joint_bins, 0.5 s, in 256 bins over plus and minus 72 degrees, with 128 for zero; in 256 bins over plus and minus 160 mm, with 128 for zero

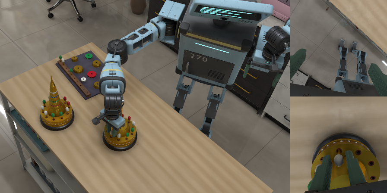R joints 104 34 -85 59 -96 88 46, 631 -310 97, 1 0 -100, -35 -94 0, 26. L joints 8 143 43 108 144 -89 45, 364 234 427, 0 0 -100, 0 -100 0, 110. Torso joints 453. Base. Camera 1525 57 1356, -67 -17 -72, -34 94 9

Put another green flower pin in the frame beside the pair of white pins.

135 136 131 134 130 137 133 66 128 128 128 128 128 128 128 255 128 128 128 128
